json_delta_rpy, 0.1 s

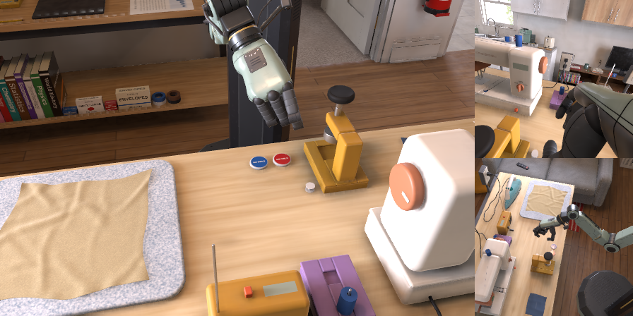R 483 451 1038, -23 40 -89, 77 63 8, 28, tips 22 24 129, 22 89 130, 8 53 90, -13 48 80. Camera 1097 741 1537, -61 -43 -67, -57 82 -1

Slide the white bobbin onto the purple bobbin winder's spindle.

{"arm": {"position": {"x": 0.0, "y": 0.1, "z": -3.6}}}
